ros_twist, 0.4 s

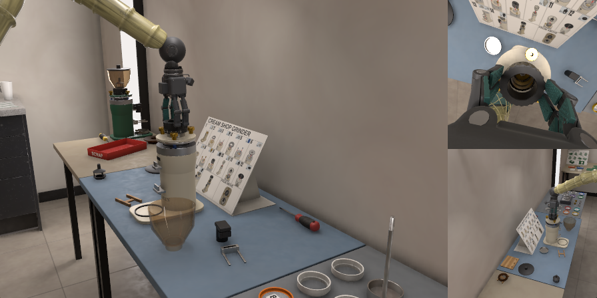R 691 -438 322, 0 0 -100, -33 -94 0, 79. Base. Camera -242 -1423 594, 74 62 -27, 64 -77 -1

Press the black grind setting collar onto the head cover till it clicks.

twist: {linear: {x: 0.001, y: 0.000, z: -0.026}, angular: {x: 0.00, y: 0.00, z: 0.00}}
gripper: {position: 0.050}
cmd_vel: {linear: {x: 0.000, y: 0.000}, angular: {z: 0.000}}
